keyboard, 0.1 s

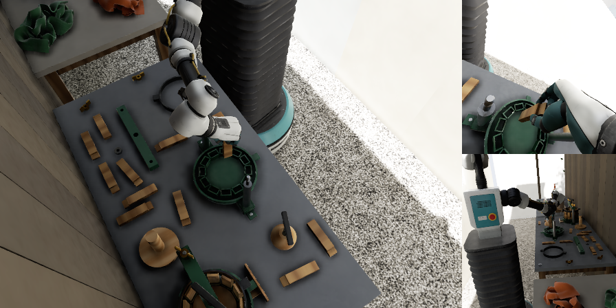R -22 923 563, 1 100 4, 94 -2 35, 13, tips 16 28 124, 15 66 125, 6 45 63, -10 43 56, -22 42 51. Base. Camera 1104, -1 87 48, 100 1 0

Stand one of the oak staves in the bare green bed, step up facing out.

> a5 r2 w4 q1 x13
